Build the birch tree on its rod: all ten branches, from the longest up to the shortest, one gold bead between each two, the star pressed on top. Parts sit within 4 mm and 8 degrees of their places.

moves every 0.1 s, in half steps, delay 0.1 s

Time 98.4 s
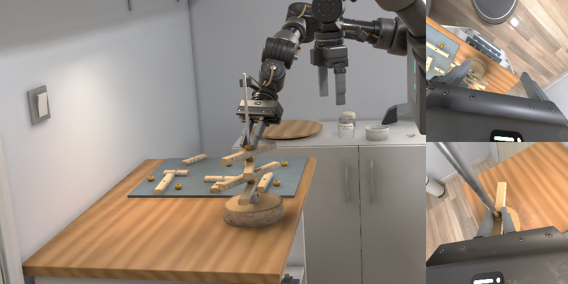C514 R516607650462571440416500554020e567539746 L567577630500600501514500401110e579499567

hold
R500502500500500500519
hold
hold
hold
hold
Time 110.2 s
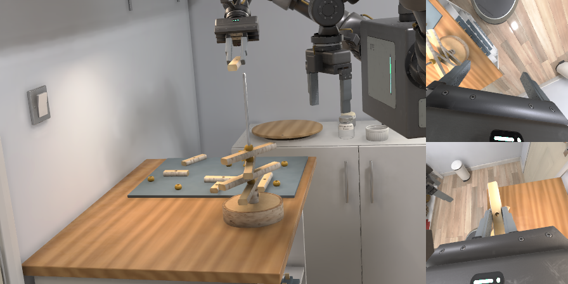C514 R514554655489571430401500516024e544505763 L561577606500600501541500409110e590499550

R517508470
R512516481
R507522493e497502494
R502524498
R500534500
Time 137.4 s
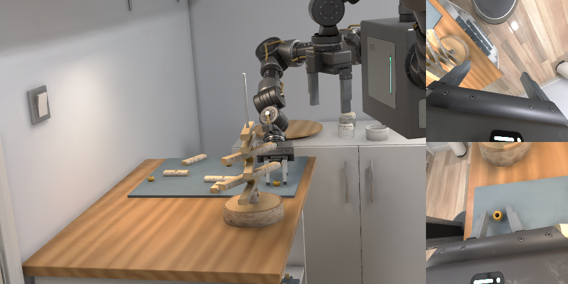C514 R537650703492571430401500511038e550569806 L561577606500600501541500409110e590499550

hold
R502500500
hold
hold
hold
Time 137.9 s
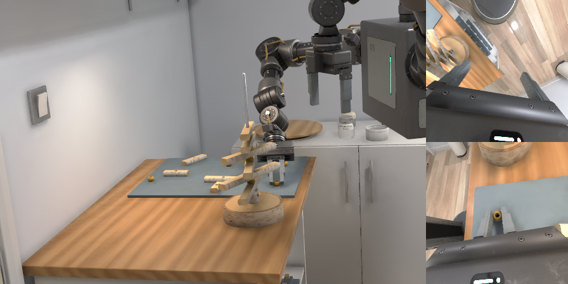C514 R537650703492571430401500511020e550569806 L561577606500600501541500409110e590499550

hold
R500480500
R498456498
R493430491500498500500
R490418483500496500500
R483406472500496500500e484428484
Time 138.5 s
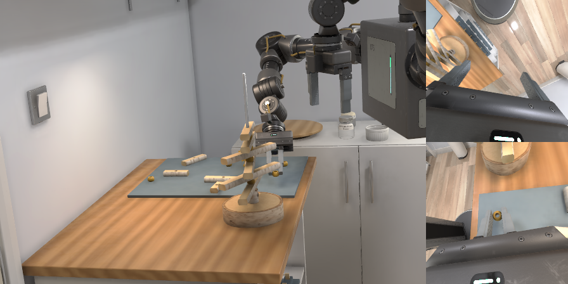C514 R536638702493571429400500510020e550561807 L561577606500600501541500409110e590499550

R480402466500494500500
R476400461500492500500
R476400459500492500500
R476400461500494500500
R474400461500494500500e490426463
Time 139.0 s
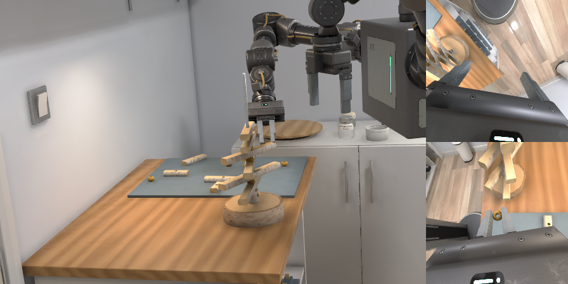C514 R531612692497571429400500504020e546543800 L561577606500600501541500409110e590499550

R474400459500492500500e492426463
R474400459500492500500e496432463
R476400459500492500500e498440464
R476400461500492500500e500442464
R476402461500492500500e498446462
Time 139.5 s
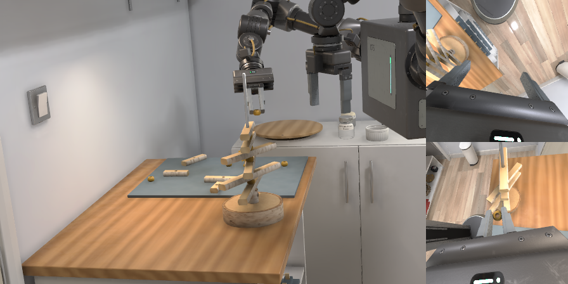C514 R525589683501571430400500498020e545529792 L561577606500600501541500409110e590499550

R472400459498492500500e499446458
R473404457500494500500
R471406453500494500500
R466410446500494500500
R462420440
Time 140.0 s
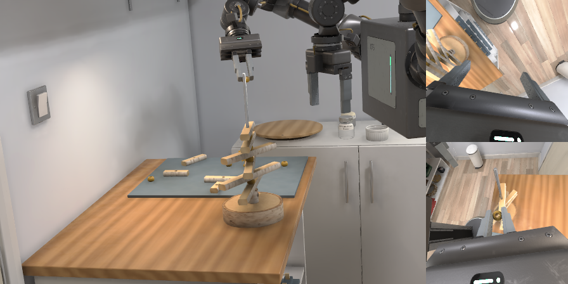C514 R517562670507571430400500491020e544513777 L561577606500600500541500409110e590499550

R462444441500496502500
R466466446
R474486461
R485496476498500500500
R493500491
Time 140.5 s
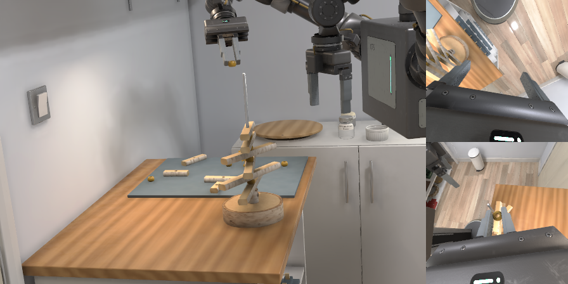C514 R510554658508571430401500489020e541509763 L561577606500600501541500409110e590499550

hold
hold
hold
hold
R511500487
R523500476
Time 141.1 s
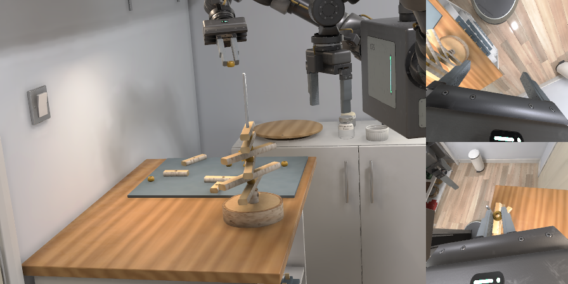C514 R509554658508570429401500489020e541509762 L561577606500600501541501409110e590499550

R530502467
R530502465
R525508471
R516514482
R507520495
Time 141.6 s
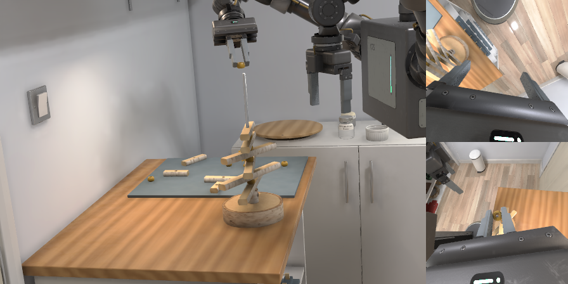C514 R516555650508571430401500489020e540509758 L561577606500600501541501409110e590499550

R502524500
R500532502
R500538500
R500552500e490520501
R500564500
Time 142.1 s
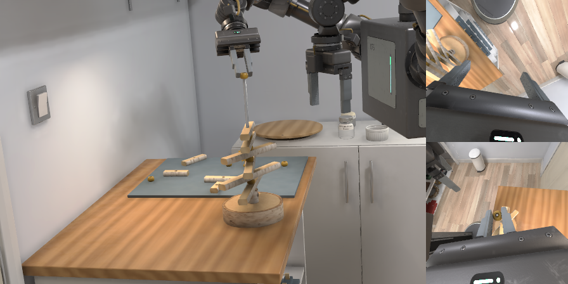C514 R517562650508571430401500489020e538513759 L561577606500600501541500409110e590499550

R500578500
R500582500
R500584502
R500578502
R500564500
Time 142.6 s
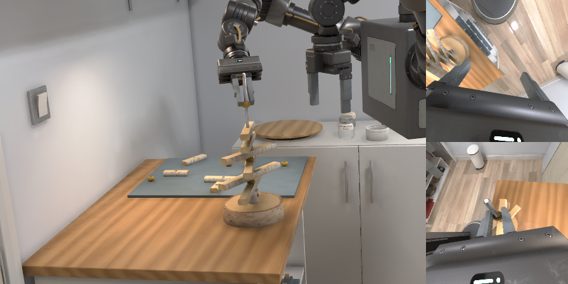C514 R517583650508571430401500489020e532524759 L561577606500600501541500409110e590499550

R502550500
R502532500
R500514500
R500504500
hold
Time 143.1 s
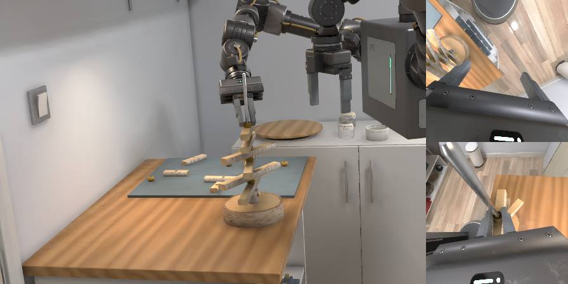C514 R517592650508570429401500489020e531529758 L561577606500600501541500409110e590499550

hold
hold
R500502500500500500519
hold
hold
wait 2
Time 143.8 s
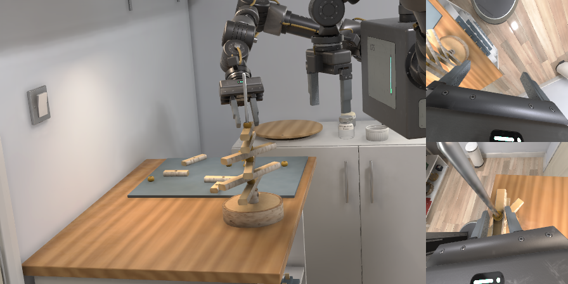C514 R517593650508570429401500489039e531529758 L561577606500600501541500409110e590499550

hold
R499492508
R498480522
R495468544e518476536
R495464564
R493470582502504500500
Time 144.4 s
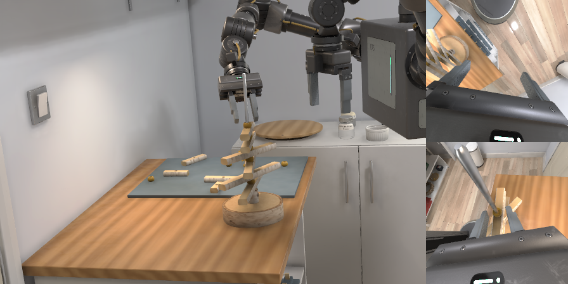C514 R516588655507570429401500489039e534525766 L561577606500600501541501409110e590499550

R488486593502510500500
R486502589502518500500
R485516577504530498500
R487524561506536499500
R489526549506540499500e520496534
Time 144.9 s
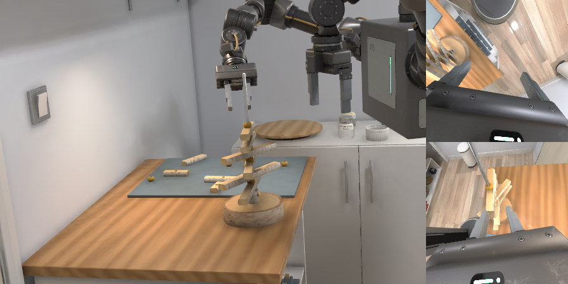C514 R513587677496572431400500506039e541526783 L561577607500600501541500409110e590499550

R487530547506540499500e517496526
R487530543506540499500
R487532543506540499500
R489530541504540498500
R490530539504540498500
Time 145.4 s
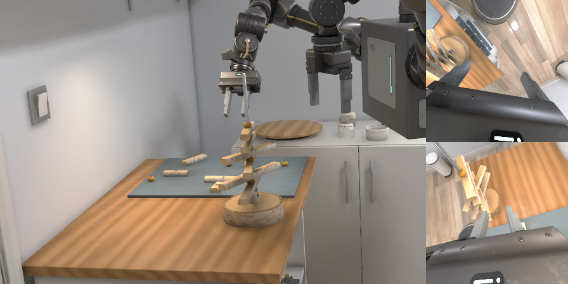C514 R509594687476575439407500537039e544525788 L561577606500600501541500409110e590499550

R490530537504540496500
R490530535506538497500
R490532535506538497500e492488479
R490534533504540496500e491484475
R490534533504540496500
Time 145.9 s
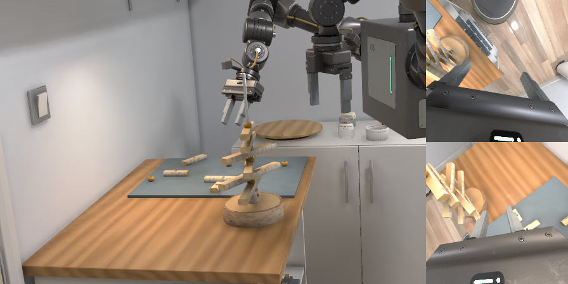C514 R506603698457579455428500569039e543524785 L561577606500600501541500409110e590499550

R492534533504540496500
R492534533504540496500
R491536531502540496500
R491538529502540496500
R493538531503540494500
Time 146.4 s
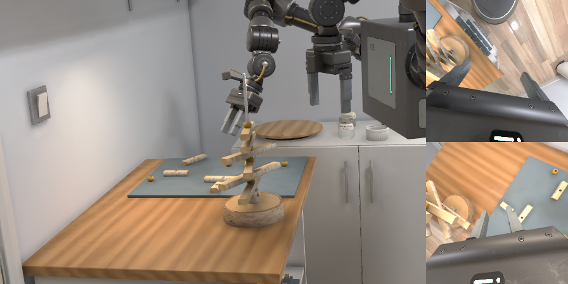C514 R504611705448581472453500588039e539523778 L561577606500600501541500409110e590499550

R493538529503540494500
R493540531503540494500
R493542529500540496500e480506447
R495544530500540496500e479520455
R493546529501540494500e476542465
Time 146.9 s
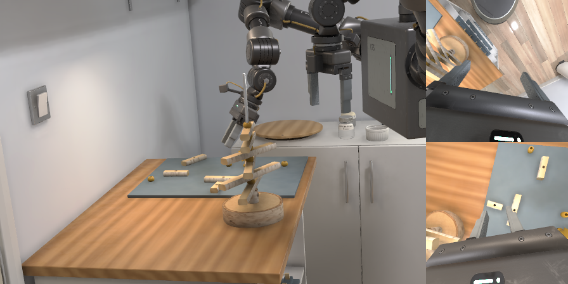C514 R502622714446584494490501600039e533525764 L561577606500600501541500409110e590499550

R494550532501540494500e477548475
R492552533501540494500
R494552532500536496500
R495548526500528496500
R496540522500518498500
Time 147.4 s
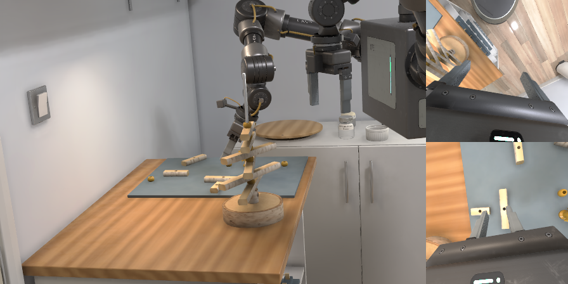C514 R500635721451586512524500597039e528537758 L561577606500600501541500409110e590499550

R498530516
R499518510500502500500
hold
R500502502
R500500500
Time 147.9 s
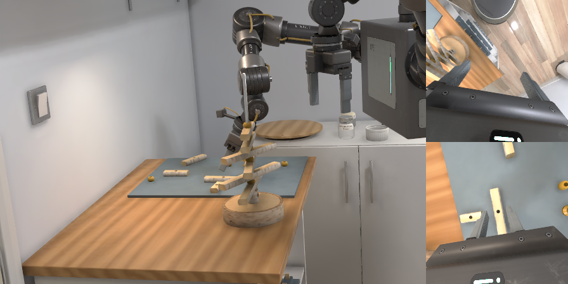C514 R500641724453587515530500596039e528540759 L561577606500600501541500409110e590499550

hold
hold
hold
R496514502
R492528503
R489540505
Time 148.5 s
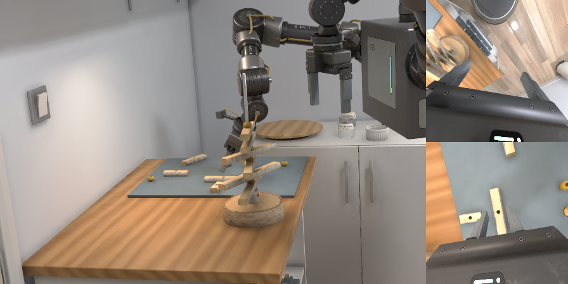C514 R499644725452587515529499596039e527543759 L561577606500600501541501409110e590499550

R492540503e495550511
R496530502e497542512
R498516502e499526510
R498504500e500506502
hold
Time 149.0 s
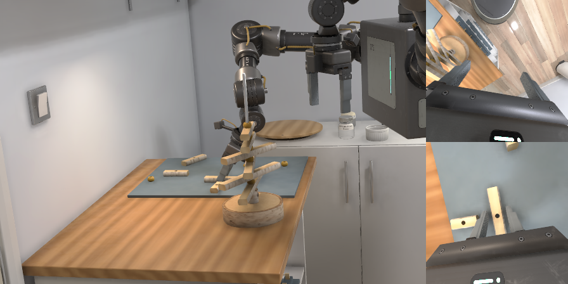C514 R497650725453587515529499596039e526550761 L561577606500600501541500409110e590499550

hold
R500500500500500500461
hold
hold
hold
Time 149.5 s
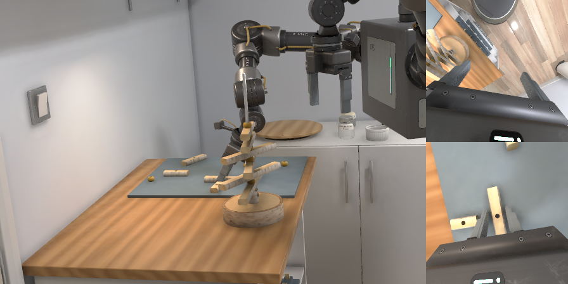C514 R497650725452587515529499596025e526550761 L561577606500600501541500409110e590499550

hold
hold
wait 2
R502478498
R502452496
R506428485500496500500
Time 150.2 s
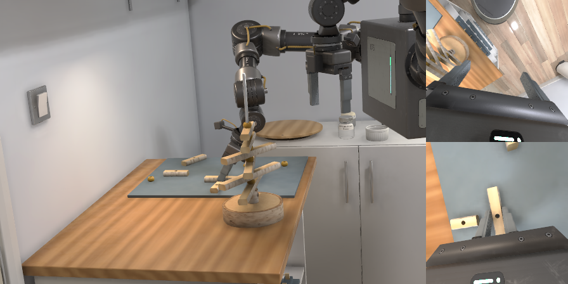C514 R497648725452587515529500596024e527547761 L561577606500600501541500409110e590499550

R511416471500492500500
R515406457500488500500
R518400448500484500500e517418478
R519400442500480500500e526404469
R521400440500478500500e534396466
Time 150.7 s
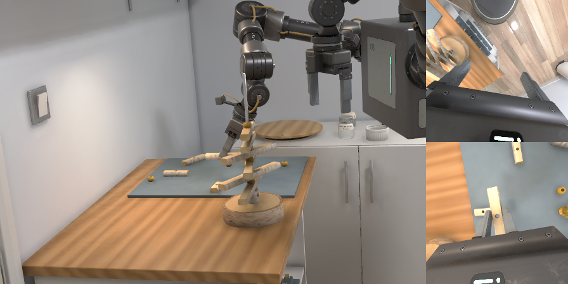C514 R501625715451586510520500598024e531528757 L561577606500600501541500409110e590499550

R521400440500478500500e537406472
R523400440500478498500e538418482
R521402438500478498500
R521404440500476500500
R521400438500476500500
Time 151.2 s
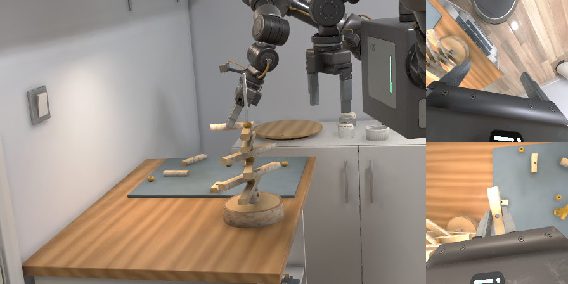C514 R506602702450587501502500600024e539510752 L561577606500600501541500409110e590499550

R521402440500476500500
R521400438500476500500
R521402438498478500500e544448489
R521404436498478500500
R523408434500480500500
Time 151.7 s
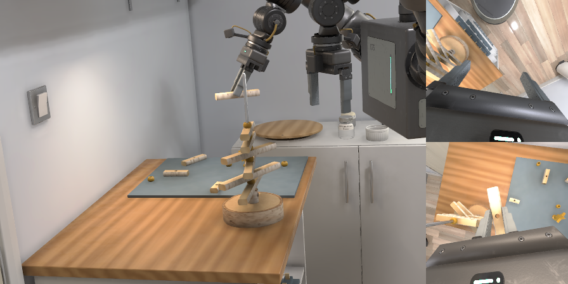C514 R511577686451587491481500598024e549496749 L561577606500600501541500409110e590499550

R526412426500480500500
R527422422500482500500
R526442424500486500500
R523468434500492500500
R517488454
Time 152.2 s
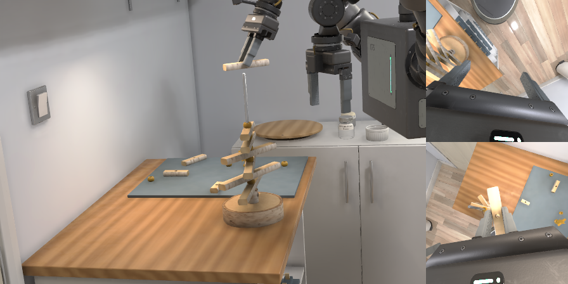C514 R519555666453587483465499594024e559486737 L561577606500600501541500409110e590499550

R509496471
R504500486
hold
hold
hold
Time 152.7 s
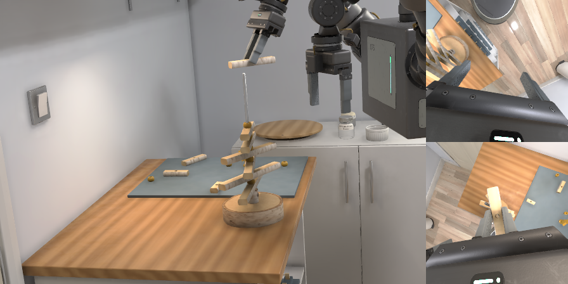C514 R521555660453587482464500593024e560486733 L561577606500600501541500409110e590499550

hold
R491498487e506498487
R483498474502500500500
R476500463
R476504461502500502500
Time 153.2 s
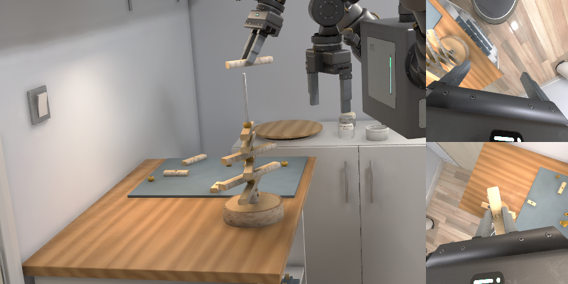C514 R519554657453587483464499593024e560486730 L561577606500600500541500409110e590499550

R479508468502500502500
R486512480
R495518493
R500524500
R502534502
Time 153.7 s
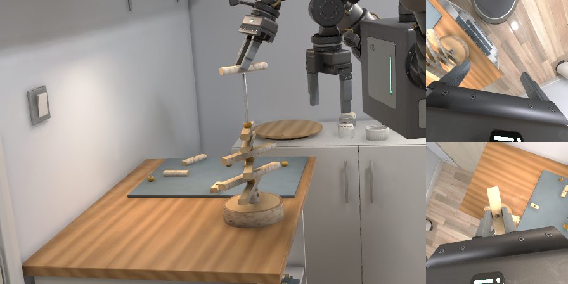C514 R515558651453587484464498593024e558489722 L561577606500600501541500409110e590499550

R500544500
R500564500
R500580500
R500588500
R500590500e470538485
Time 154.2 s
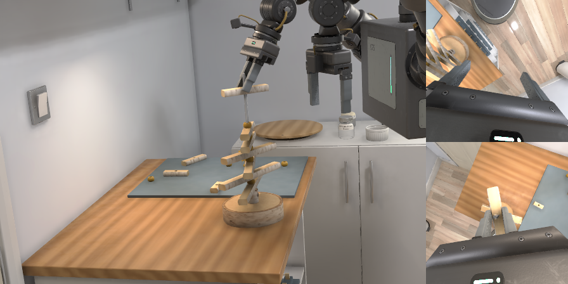C514 R515575651453587484464498593024e551497720 L561577606500600501541501409110e590499550

R500578502
R502558500
R502536500
R502520502
hold
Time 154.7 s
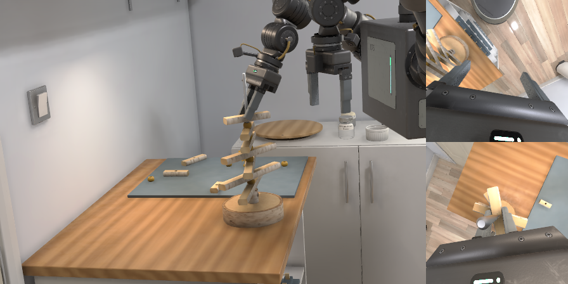C514 R515589651453587484464498593024e547503718 L561577606500600501541501409110e590499550

hold
R500500500
hold
hold
hold
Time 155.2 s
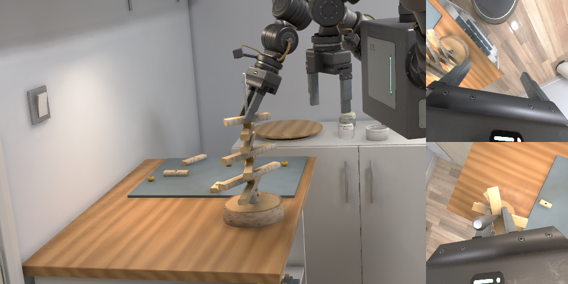C514 R515589651453587484464498593024e546503718 L561577606500600501541500409110e590499550

R500500500500500500515
hold
hold
hold
R508492503
R519480508
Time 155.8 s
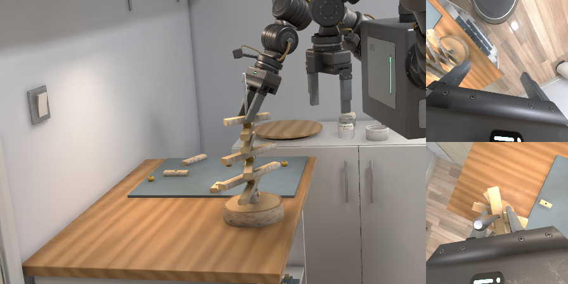C514 R515589651453587484464498593039e547503718 L561577606500600501541500409110e590499550

R538470516
R560464525
R579462531
R593464536
R589474550500498500500e539454532
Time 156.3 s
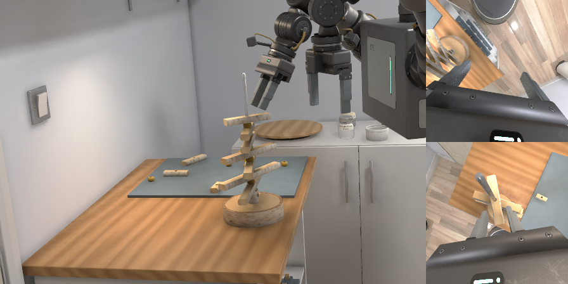C514 R526582656452586484464498593039e551496722 L561577606500600501541500409110e590499550

R570488572500494500500e528462553
R527506585500490502500
R474522588500488502500
R433536581498488502500
R413542573498486504500
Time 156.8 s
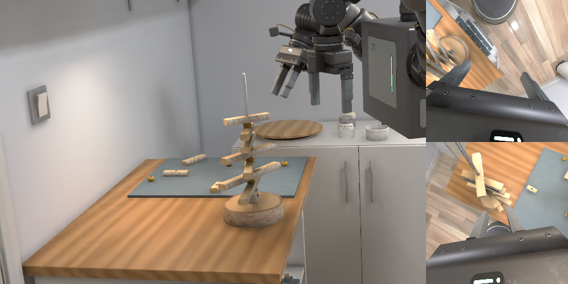C514 R538580673452585480459498591039e554491737 L562577606500600501541501409110e590499549

R412542567497484506500
R414538565497484506500
R414536565495484506500
R414538567495484506500e489586616
R412540567495484506500e500584611
